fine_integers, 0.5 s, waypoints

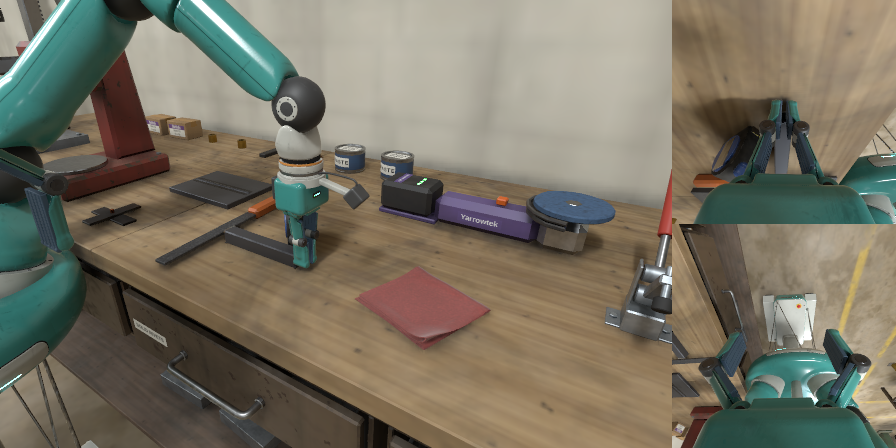R 495 42 204, 0 0 -100, 0 -100 0, 96. L 455 430 23, 0 0 -100, 0 -100 0, 5. Camera 809 -7 346, -50 75 -43, 83 56 -1
49474,4190,20449,-31414,-2,19,9599,45495,43003,2330,31405,-11,-49,540

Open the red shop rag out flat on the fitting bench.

49452,4208,20468,-31413,-1,11,9600,46693,43049,4258,31415,-2,-4,769
